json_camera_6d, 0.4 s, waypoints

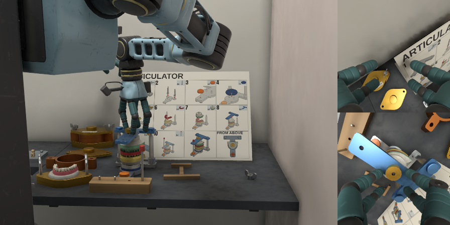R -95 39 1199, 6 98 21, -46 -16 87, 36, tips 19 -26 132, 19 27 131, -19 26 131, -19 -26 131. L -169 -137 1408, 32 67 67, 78 21 -59, 49, tips 18 33 116, 19 -33 116, -19 -32 116, -19 32 116. Base. Camera 398, -1 -98 -19
{"right": {"position": [-0.095, 0.039, 1.199], "rotation": [-0.887, 0.146, -0.439, -0.459, -0.162, 0.874], "gripper": 0.036, "thumb": [0.019, -0.026, 0.132], "index": [0.019, 0.027, 0.131], "middle": [-0.019, 0.026, 0.131], "ring": [-0.019, -0.026, 0.131]}, "left": {"position": [-0.169, -0.137, 1.408], "rotation": [0.538, -0.710, 0.454, 0.779, 0.213, -0.590], "gripper": 0.049, "thumb": [0.018, 0.033, 0.116], "index": [0.019, -0.033, 0.116], "middle": [-0.019, -0.032, 0.116], "ring": [-0.019, 0.032, 0.116]}, "base": [0.000, 0.000, 0.000]}

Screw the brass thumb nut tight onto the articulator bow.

{"right": {"position": [-0.110, 0.037, 1.209], "rotation": [-0.040, 0.238, -0.970, -0.999, 0.000, 0.041], "gripper": 0.037, "thumb": [0.019, -0.026, 0.132], "index": [0.019, 0.026, 0.131], "middle": [-0.019, 0.025, 0.130], "ring": [-0.019, -0.026, 0.130]}, "left": {"position": [-0.168, -0.137, 1.408], "rotation": [0.540, -0.707, 0.457, 0.778, 0.213, -0.591], "gripper": 0.049, "thumb": [0.019, 0.031, 0.115], "index": [0.019, -0.033, 0.116], "middle": [-0.019, -0.032, 0.116], "ring": [-0.019, 0.032, 0.117]}, "base": [0.000, 0.000, -0.001]}
